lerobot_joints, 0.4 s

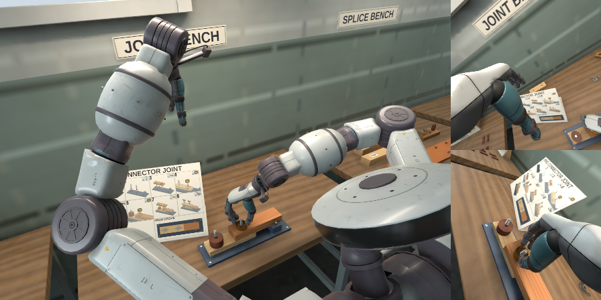R joints 146 40 -109 125 72 -52 55, 631 18 969, -1 0 -100, 77 63 -1, 29, tips 21 33 153, 34 83 154, 9 82 155. L joints 142 36 -53 89 74 -115 45, 720 183 1407, 0 0 -100, -100 0 0, 119, tips 21 14 152, 30 -130 154, 6 -130 154. Torso joints 343. Base. Camera -76 387 1702, 80 -37 -48, -45 -89 -7
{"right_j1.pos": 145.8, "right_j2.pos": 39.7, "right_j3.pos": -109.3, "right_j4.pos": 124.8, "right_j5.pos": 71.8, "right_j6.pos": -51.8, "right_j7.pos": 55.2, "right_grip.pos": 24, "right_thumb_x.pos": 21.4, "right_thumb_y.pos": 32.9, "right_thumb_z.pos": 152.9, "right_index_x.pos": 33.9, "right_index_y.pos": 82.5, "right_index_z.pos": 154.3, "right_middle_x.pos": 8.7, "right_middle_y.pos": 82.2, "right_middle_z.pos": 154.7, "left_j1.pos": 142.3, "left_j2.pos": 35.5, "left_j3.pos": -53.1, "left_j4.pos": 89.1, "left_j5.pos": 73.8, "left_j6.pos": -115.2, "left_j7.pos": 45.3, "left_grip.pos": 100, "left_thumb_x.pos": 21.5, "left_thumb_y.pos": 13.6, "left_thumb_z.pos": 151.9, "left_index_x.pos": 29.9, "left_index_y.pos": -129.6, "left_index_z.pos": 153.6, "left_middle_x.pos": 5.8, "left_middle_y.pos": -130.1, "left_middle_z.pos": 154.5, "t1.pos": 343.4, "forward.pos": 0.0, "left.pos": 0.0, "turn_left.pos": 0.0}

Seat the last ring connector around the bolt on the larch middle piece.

{"right_j1.pos": 145.7, "right_j2.pos": 39.8, "right_j3.pos": -109.4, "right_j4.pos": 125.0, "right_j5.pos": 71.5, "right_j6.pos": -51.7, "right_j7.pos": 55.3, "right_grip.pos": 21, "right_thumb_x.pos": 21.4, "right_thumb_y.pos": 35.7, "right_thumb_z.pos": 152.9, "right_index_x.pos": 33.8, "right_index_y.pos": 79.2, "right_index_z.pos": 154.2, "right_middle_x.pos": 9.1, "right_middle_y.pos": 79.8, "right_middle_z.pos": 154.6, "left_j1.pos": 142.3, "left_j2.pos": 35.5, "left_j3.pos": -53.1, "left_j4.pos": 89.1, "left_j5.pos": 73.8, "left_j6.pos": -115.1, "left_j7.pos": 45.3, "left_grip.pos": 100, "left_thumb_x.pos": 21.5, "left_thumb_y.pos": 13.6, "left_thumb_z.pos": 151.9, "left_index_x.pos": 29.9, "left_index_y.pos": -129.6, "left_index_z.pos": 153.6, "left_middle_x.pos": 5.8, "left_middle_y.pos": -130.1, "left_middle_z.pos": 154.5, "t1.pos": 343.4, "forward.pos": 0.2, "left.pos": -0.2, "turn_left.pos": 0.0}
